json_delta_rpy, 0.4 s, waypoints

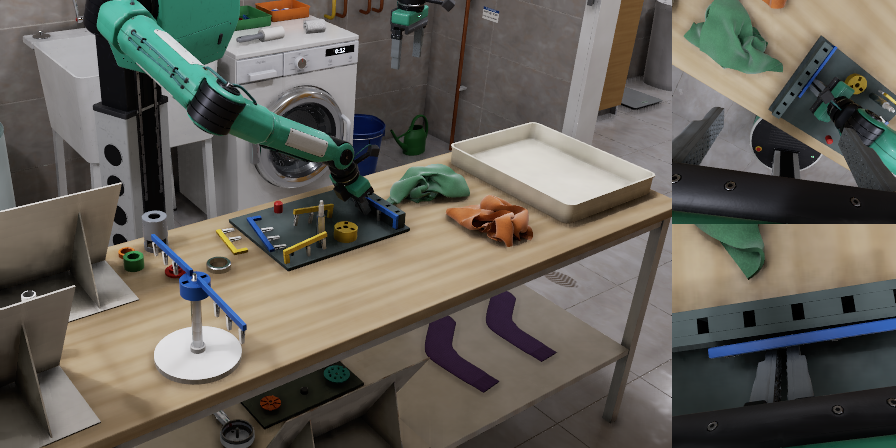R 611 55 29, 20 46 -87, 92 -39 1, 7. L 653 150 415, 0 0 -100, 0 -100 0, 110. Base. Camera 1459 -1650 1017, -42 77 -48, 87 50 4

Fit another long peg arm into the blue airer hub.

{"right": {"position": {"x": -0.1, "y": 0.2, "z": 25.7}, "rotation": {"roll": 0.0, "pitch": -0.1, "yaw": -0.1}, "grip": 0.00}, "left": {"position": {"x": 0.0, "y": -0.2, "z": 0.0}, "rotation": {"roll": 0.1, "pitch": 0.0, "yaw": 0.0}}}
